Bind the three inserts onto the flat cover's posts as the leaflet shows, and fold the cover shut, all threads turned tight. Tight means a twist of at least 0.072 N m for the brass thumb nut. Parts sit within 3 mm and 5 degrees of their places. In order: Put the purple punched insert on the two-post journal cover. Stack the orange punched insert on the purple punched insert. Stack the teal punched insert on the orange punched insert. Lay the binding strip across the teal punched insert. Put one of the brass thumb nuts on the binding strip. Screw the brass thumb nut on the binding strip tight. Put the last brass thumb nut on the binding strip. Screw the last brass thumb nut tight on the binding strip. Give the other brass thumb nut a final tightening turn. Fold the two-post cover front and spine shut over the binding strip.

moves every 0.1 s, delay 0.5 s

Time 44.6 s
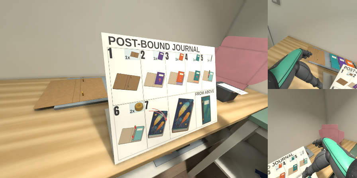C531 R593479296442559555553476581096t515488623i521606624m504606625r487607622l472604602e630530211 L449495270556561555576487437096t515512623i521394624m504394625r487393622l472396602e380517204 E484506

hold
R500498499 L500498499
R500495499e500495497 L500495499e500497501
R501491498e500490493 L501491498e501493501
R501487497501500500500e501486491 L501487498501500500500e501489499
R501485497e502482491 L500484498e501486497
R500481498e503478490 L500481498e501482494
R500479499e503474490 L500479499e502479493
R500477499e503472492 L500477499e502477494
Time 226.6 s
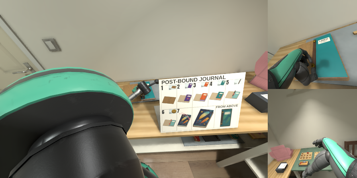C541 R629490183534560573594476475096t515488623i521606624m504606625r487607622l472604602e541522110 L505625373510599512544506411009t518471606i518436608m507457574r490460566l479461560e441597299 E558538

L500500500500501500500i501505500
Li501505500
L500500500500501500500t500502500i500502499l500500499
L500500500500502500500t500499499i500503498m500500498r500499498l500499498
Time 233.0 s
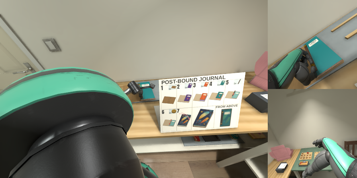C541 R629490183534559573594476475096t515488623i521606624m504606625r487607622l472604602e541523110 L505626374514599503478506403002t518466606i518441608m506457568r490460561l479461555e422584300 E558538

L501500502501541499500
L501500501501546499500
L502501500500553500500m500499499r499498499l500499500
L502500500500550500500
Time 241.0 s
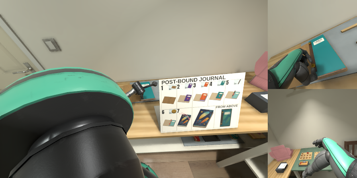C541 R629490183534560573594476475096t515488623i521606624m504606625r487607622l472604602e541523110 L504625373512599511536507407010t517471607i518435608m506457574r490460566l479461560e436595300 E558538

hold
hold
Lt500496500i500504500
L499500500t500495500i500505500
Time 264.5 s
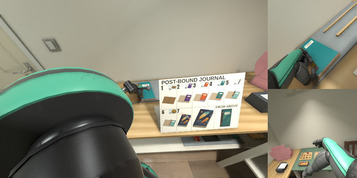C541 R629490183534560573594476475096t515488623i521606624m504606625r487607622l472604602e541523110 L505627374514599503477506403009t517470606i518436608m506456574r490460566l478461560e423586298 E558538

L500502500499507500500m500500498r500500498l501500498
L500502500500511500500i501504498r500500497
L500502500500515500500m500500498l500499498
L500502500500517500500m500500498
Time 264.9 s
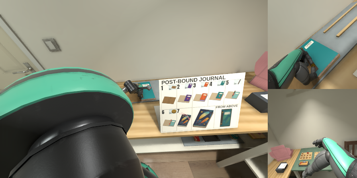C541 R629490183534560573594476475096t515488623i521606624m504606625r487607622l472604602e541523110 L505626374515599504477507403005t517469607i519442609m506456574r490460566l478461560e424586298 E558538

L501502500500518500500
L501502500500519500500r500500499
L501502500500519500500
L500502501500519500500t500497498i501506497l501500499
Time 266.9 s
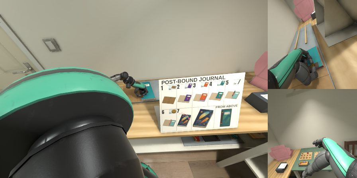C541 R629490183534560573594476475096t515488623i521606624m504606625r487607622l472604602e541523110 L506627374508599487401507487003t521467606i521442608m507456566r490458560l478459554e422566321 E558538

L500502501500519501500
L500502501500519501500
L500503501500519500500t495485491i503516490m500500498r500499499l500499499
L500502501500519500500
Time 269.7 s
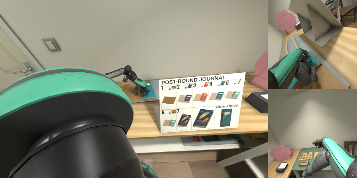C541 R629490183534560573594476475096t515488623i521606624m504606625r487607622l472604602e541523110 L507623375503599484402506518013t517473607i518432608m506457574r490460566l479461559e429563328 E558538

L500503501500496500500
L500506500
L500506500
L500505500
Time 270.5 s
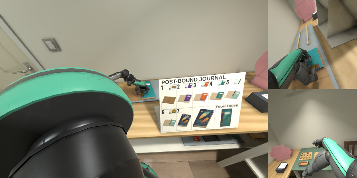C541 R629490183534560573594476475096t515488623i521606624m504606625r487607622l472604602e541523110 L507625376509599487402507480012t518472607i518434608m506457574r490460566l479461559e422565321 E558538

hold
hold
hold
Lt500497500i500504500
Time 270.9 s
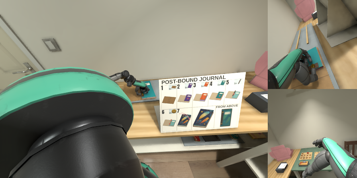C541 R629490183534560573594476475096t515488623i521606624m504606625r487607622l472604602e541523110 L508626376509599487402507480012t518472607i518434608m506457574r490460566l479461559e422566321 E558538

L499500500500499500500t500496500i500505500
Li500505500
Lt500497500i501505500
L500499500i501505500
L500499500500501500500t500498500i501505500
L500500500500502500500t500497500i500505500
L500501500500505500500t500501499i500502499
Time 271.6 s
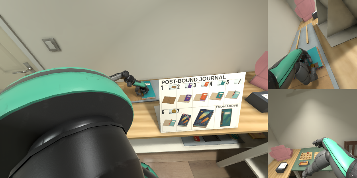C541 R629490183534560573594476475096t515488623i521606624m504606625r487607622l472604602e541523110 L507626376509599487402507480007t518469607i518437608m506457574r490460566l479461559e422566321 E558538

L500502500500508500500t500497497i500504497m500500499r500499499l500500499
L500502500500508500500t500496497i501506497m500500498r500499498l500499498
L500502499500507500500i501505498m500500497
L500502499500506500500i501506498r500500498
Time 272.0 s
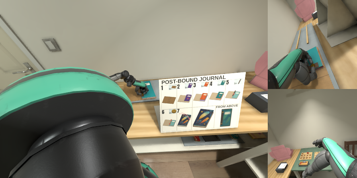C541 R629490183534560573594476475096t515488623i521606624m504606625r487607622l472604602e541523110 L507626376509599487402507481003t517467607i519442609m506457574r490460566l479461559e422566321 E558538

L500502499500506500500t500495498i501507497m500500498r500500498l501500499
L500502499500506500500m500500498l501500498
L500502499500506501500t500494497i502508496m500500498r500500498
L500502499500505501500
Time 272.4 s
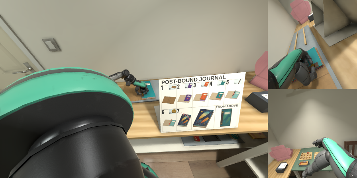C541 R629490183534560573594476475096t515488623i521606624m504606625r487607622l472604602e541523110 L507626376508599486401507492003t518467606i518442608m506457572r490459564l478460558e424566323 E558538

L500502499500506500500t499493496i502509495m500500498r500499499l500500499
L500502499500506500500
L500502499500506500500t499491496i501510495r500499499
L500502499500506500500
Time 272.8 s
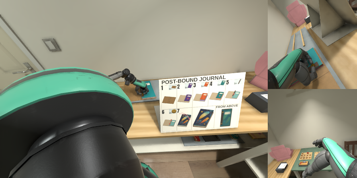C541 R629490183534560573594476475096t515488623i521606624m504606625r487607622l472604602e541523110 L507626376507599486400507500003t519467606i518442608m506456570r490459562l479460556e426565325 E558538

L500502499500506500500t499490495i502511494m500499499r499500498l500499499
L500503499500506500500
L500503499500506500500t499489494i503512493m500500498l500499498
L500502499500506500500
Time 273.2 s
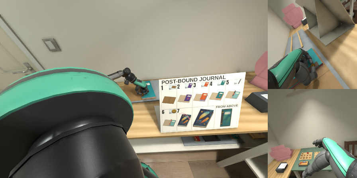C541 R629490183534560573594476475096t515488623i521606624m504606625r487607622l472604602e541523110 L507626376506599486401507508002t519467606i519442608m506456568r490459561l479460555e428565327 E558538

L499502499500506501500t499488494i501513493m500500499r500499499
L500502499500506500500
L500501500500506500500t502487494i497512492m500499499r500499499
L500502501500506500500i501515491l500500499
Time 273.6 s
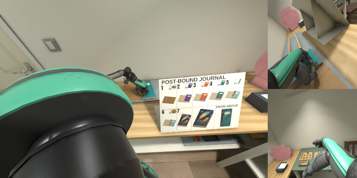C541 R629490183534560573594476475096t515488623i521606624m504606625r487607622l472604602e541523110 L508626376505599485402507517003t520467606i520442608m506456567r490459559l478459554e430565328 E558538

L501503502500505500500t506486493i503515490m500500499r500500499
L501503502500505500500
L500503501500505500500t505485492i503516489m500500499r500500499
Lt505484491i503517488r500499499l501499499
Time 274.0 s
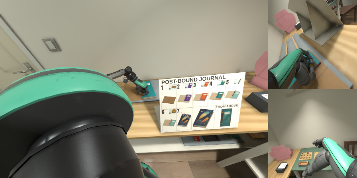C541 R629490183534559573594476475096t515488623i521606624m504606625r487607622l472604602e541523111 L507626376503599485404507526001t514466606i518443609m506456566r490458558l478459553e432564330 E558538

hold
hold
L500502501t504488494i502513492m500500499
L500501502t501496498i500504498m500500499
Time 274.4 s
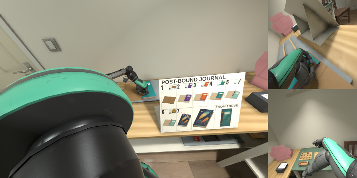C541 R629490183534560573594476475096t515488623i521606624m504606625r487607622l472604602e541523110 L507626376502599485406507533002t515466606i519443609m506456565r490458557l478459552e434564332 E558538

Lt500501500i500499500m500500501
Lt499502500i498498500m500500501
L500500501500500500500t500503501i500498500
Lt500503500i500497500
Lt500505501i499493500m500501502r500501502l500501501
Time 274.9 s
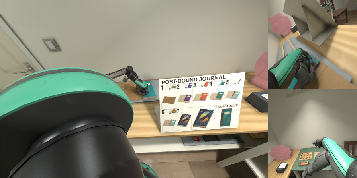C541 R629490183534560573594476475096t515488623i521606624m504606625r487607622l472604602e541523110 L507626376502599485406507534002t516466606i520443609m506455564r490457557l479458551e434564332 E558538

Lt501502500m500501505r500502504
Lt502501500i499496499m500500506r500500504l501502505
Lt501501499i499498499m500500506r500500504l500501503
L501499501t501501500m500500505r500500504
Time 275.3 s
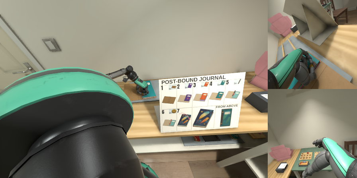C541 R629490183534560573594476475096t515488623i521606624m504606625r487607622l472604602e541523110 L507626376502599485406507534005t515468607i519441609m506455564r490457557l479458551e434564332 E558538

L501498502500499500500r500501502l500500502
L501498503500496500500r500500502
L501499503499491500500m500500501r500500502
L500500502499479500500l500500502
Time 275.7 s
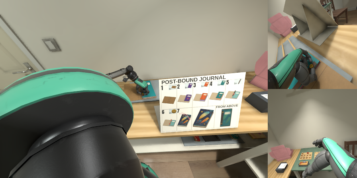C541 R629490183534560573594476475096t515488623i521606624m504606625r487607622l472604602e541523110 L507626376502599485406507534010t517471607i518435608m506456570r490458561l479460554e434564332 E558538

L499501500500466501500r500501501
L497500500500459501500r500501501
L497499500500460500500l500500501
L498500500501471499500
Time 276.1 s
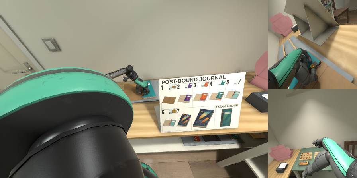C541 R629490183534560573594476475096t515488623i521606624m504606625r487607622l472604602e541523110 L508625377502599485405507532012t517472607i517434608m506456573r490459563l478460557e434564332 E558538

L500501500501484499500
L501501500500493500500l501501501
hold
hold
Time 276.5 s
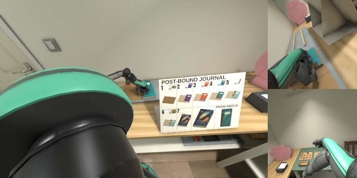C541 R629490183534560573594476475096t515488623i521606624m504606625r487607622l472604602e541523110 L508626377507599486401506489012t517472607i517434608m506457574r490459565l478460558e425565324 E558538

L500500500
Lt500497500i500503500
Lt501495500i501505500
L501500501
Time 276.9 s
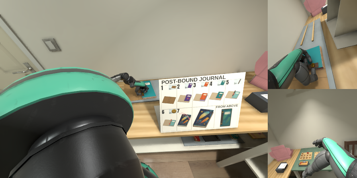C541 R629490183534560573594476475096t515488623i521606624m504606625r487607622l472604602e541523110 L507626377511599490408506460012t517472607i517434608m506457574r490460566l479461559e420566318 E558538

Lt500497500i500505500
L500499500500501499500i500505500
Lt500499500i501505500
L500500500500502500500t500498500i501505500
L500501500500505501500t500497500i500500499
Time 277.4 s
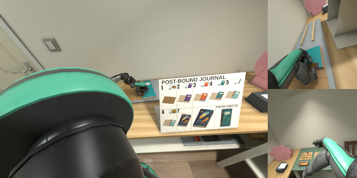C541 R629490183534560573594476475096t515488623i521606624m504606625r487607622l472604602e541523110 L507626377511599490408506460007t518469607i518437608m506457574r490460566l479461560e420566318 E558538

L500501500500507500500t500499498i500503498
L500501500500505500500t501492495i502509495m500500498r500500498l500500498
Lt501487492i503515491m500500497r500500497
Lt501484491i503517490m500500497l501500497
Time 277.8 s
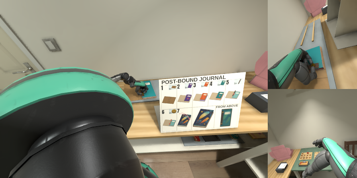C541 R629490183534560573594476475096t515488623i521606624m504606625r487607622l472604602e541523110 L508626378512599489408507462002t518467607i519442609m506457574r490460566l479461560e420566318 E558538

L500500499t501483491m500500497r500500497l501499497
L500500499500501500500t501483490m500500497r500500497
L500501499500504500500m500500497l500500498
L500501499500508500500i503517489m500500497r500500497l500500498
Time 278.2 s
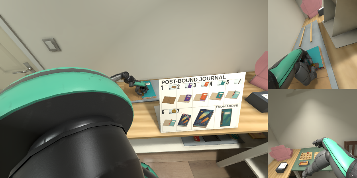C541 R629490183534560573594476475096t515488623i521606624m504606625r487607622l472604602e541523110 L508626378511599489405507468002t519466606i519442608m506456572r490460564l479461558e421566319 E558538

L500501499500510500500
L501501499500510500500m500500497r500499497l500499498
L500501499500509500500
L500501499500510500500m500500497r500499498l500499498
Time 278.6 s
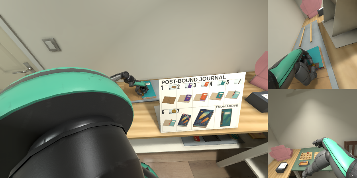C541 R629490183534560573594476475096t515488623i521606624m504606625r487607622l472604602e541523110 L508626378510599489405507470002t519466607i519442608m506456569r490460561l479460555e422566320 E558538

L500501499500510500500
L501501499500509500500
L500501499500506500500m500499499r499499499l500499499
L500501499
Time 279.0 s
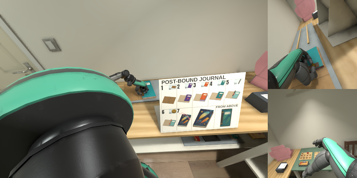C541 R629490183534560573594476475096t515488623i521606624m504606625r487607622l472604602e541523110 L508626378509599487402507482002t519467607i518442608m506456566r490459558l479460553e423566322 E558538

hold
hold
Lt499491495i502509495
Lt501500500i500501500
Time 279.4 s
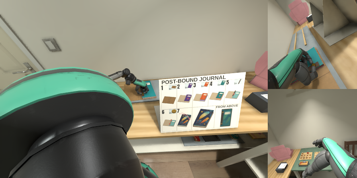C541 R629490183534560573594476475096t515488623i521606624m504606625r487607622l472604602e541523110 L508626378508599486400507495002t520467607i518442608m506456563r490459557l478459552e426566325 E558538

Lt500501500i500499500
Lt500502500i500498500
Lt500503501i500497500
Lt500504500i499496500
Lt499506501i499492500m500501504r500500503l501502502
Lt498503500i499494500m500502507r500501504l500501503
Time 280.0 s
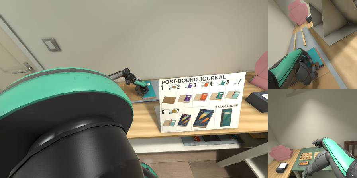C541 R629490183534560573594476475096t515488623i521606624m504606625r487607622l472604602e541523110 L508626378508599486400507496003t521467607i518442608m506455563r490458556l478458551e426566325 E558538

Lt497502499m500501509r501503505l501502506
Lt498500499r500501505
L500497500m500499504r500500504l500500502
L500493500m500500502r500499503l500500502
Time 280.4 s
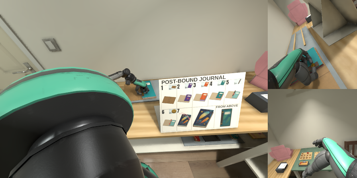C541 R629490183534560573594476475096t515488623i521606624m504606625r487607622l472604602e541523110 L508626377507599486400507496008t521470607i518439608m506455563r490458556l478458551e426566325 E558538

L500490501i500500499m500500502r500500502
L500490502r500500502
L500492504500498500500l500500501
L499495507500495500500r500500501l500500501
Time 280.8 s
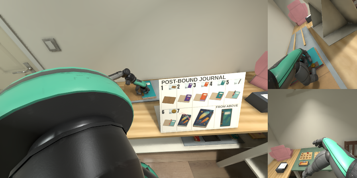C541 R629490183534560573594476475096t515488623i521606624m504606625r487607622l472604602e541523110 L508626377507599486400507496013t518473606i517433608m506457572r490460562l479461557e426566325 E558538

L498498514500490500500
L497499523500484500500
L496500531500479500500e501495503
L496500537500475500500e502493505
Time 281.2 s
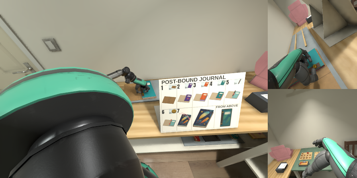C541 R629490183534560573594476475096t515488623i521606624m504606625r487607622l472604602e541523110 L508622378507599486400507496013t518473606i517433607m506457574r490460565l478461558e426565325 E558538

L495500539501474500500e503492507
L496501537501475500500
L497500533501477500500
L497500528501480500500
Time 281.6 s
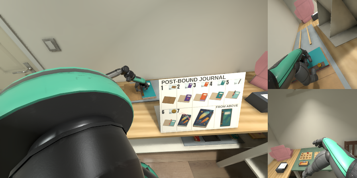C541 R629490183534560573594476475096t515488623i521606624m504606625r487607622l472604602e541522110 L507621386510599488403507478013t518473606i517433607m506457574r490460566l478461559e426564326 E558538

L497500523501484500500
L498500517500488500500
L498501512500491500500
L499502507501495500500
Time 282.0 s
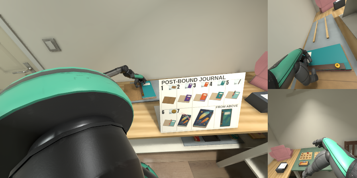C541 R629490183534560573594476475096t515488623i521606624m504606625r487607622l472604602e541523110 L505622401513599492417507444013t518473606i517433607m506457574r490460566l478461559e428561329 E558538

L500504504
L500506502500499500500
L500506501
L500507499
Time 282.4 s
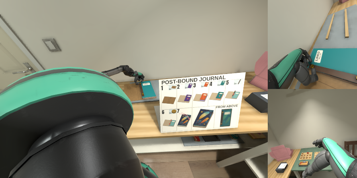C541 R629490183534560573594476475096t515488623i521606624m504606625r487607622l472604602e541523110 L504622410515599495431507428013t518473606i517433607m506457574r490460566l478461559e430558332 E558538

L500505499
L500503500
hold
L500500500
